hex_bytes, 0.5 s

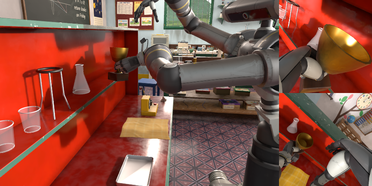R 33 -53 1030, 0 100 0, -99 0 17, 81, tips 13 -10 103, 18 89 104, 3 90 105, -11 90 102, -24 88 86. L -105 158 976, -66 40 64, 66 -11 75, 0, tips 12 -38 102, 19 -43 104, 5 -44 104, -8 -36 47, -19 -35 43. Camera 1291, 0 28 96, 100 0 0

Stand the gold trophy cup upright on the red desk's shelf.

80080080080080080000080080080080080080080080080080080080080080080084B7CB8BD7F78157EBFFF800800800800800800800800800800800800800800800
